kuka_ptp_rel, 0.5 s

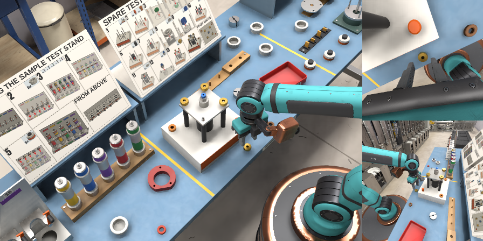R joints -8 -24 131 0 74 -141, 394 49 66, 0 0 -100, -51 -86 0, 38. Camera 134 782 1216, 35 -49 -80, -86 -50 -7

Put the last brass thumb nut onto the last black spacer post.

PTP_REL {A1 0.26, A2 0.11, A3 0.65, A4 0.37, A5 -0.99, A6 -4.42}
